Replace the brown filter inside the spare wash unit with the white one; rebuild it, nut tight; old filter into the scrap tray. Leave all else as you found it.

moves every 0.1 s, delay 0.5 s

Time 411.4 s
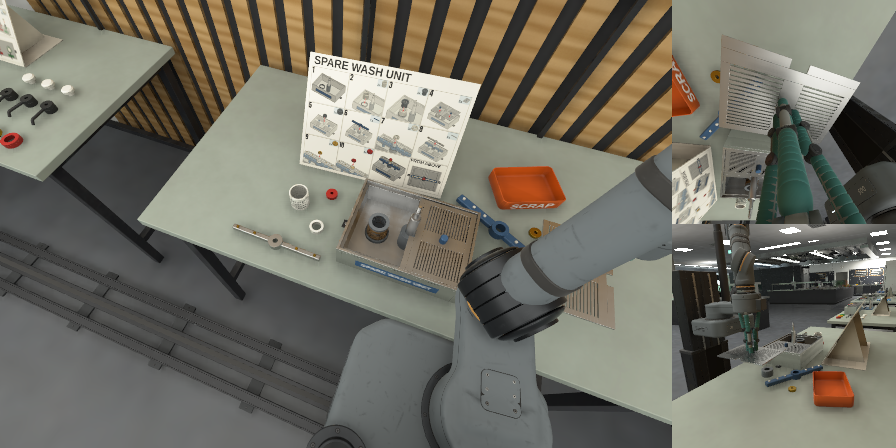C560 R631656311499600500563501422017e592542295

R506532498500500498500
R501521500
R499510502
R499503502
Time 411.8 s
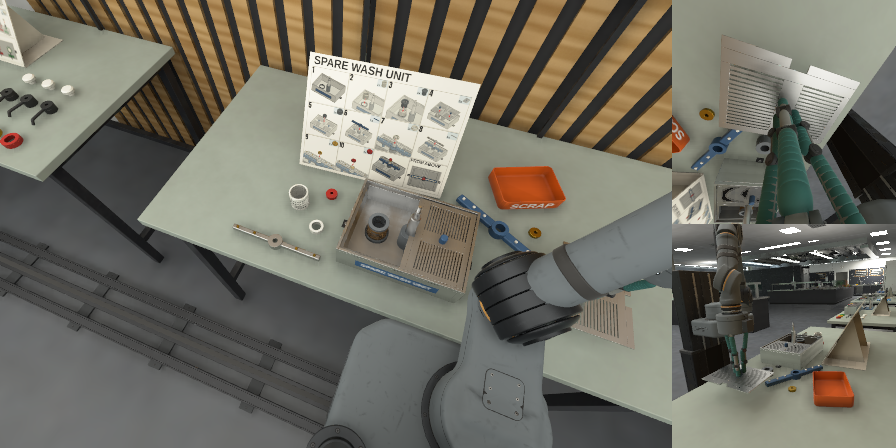C560 R645673305498600500563501422017e611553296

R499500501
hold
hold
R500500500500500500540
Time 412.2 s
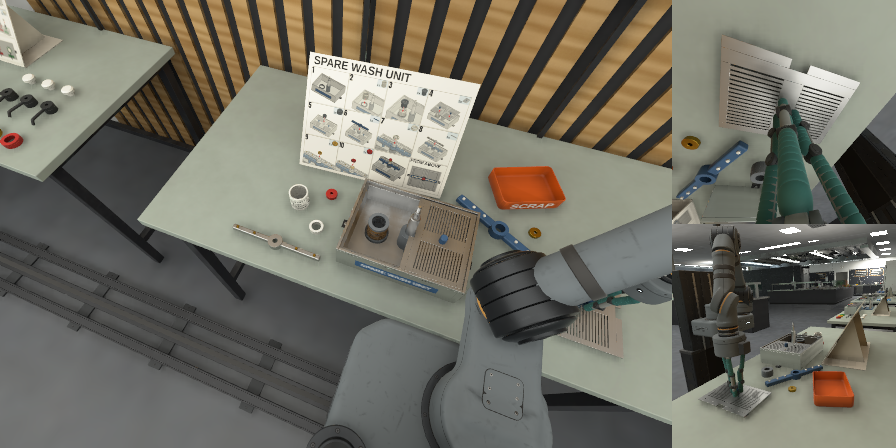C560 R647683305500600500563500422017e617559297

R500500500500500500540
R500500500500500500540
R500500500500500500540
R500500500500500500540
